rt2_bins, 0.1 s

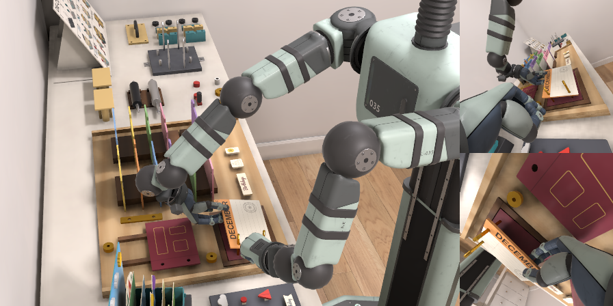R 412 -187 65, -94 33 -11, 5 -17 -98, 13, tips 13 26 105, 20 52 106, 5 52 105, -8 35 50. L 423 13 101, -21 -32 -92, -30 92 -25, 0, tips 18 -37 68, 14 -41 105, 5 -36 63, -8 -34 56. Base. Camera 905 812 1087, -36 -71 -60, -89 45 1

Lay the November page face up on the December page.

0 128 128 128 128 128 128 213 128 128 128 128 128 128 128 128 128 128 127 130 128 128 128 128 128 128 255 128 128 128 128 128 128 128 128 128 128 128 128 128 128 128
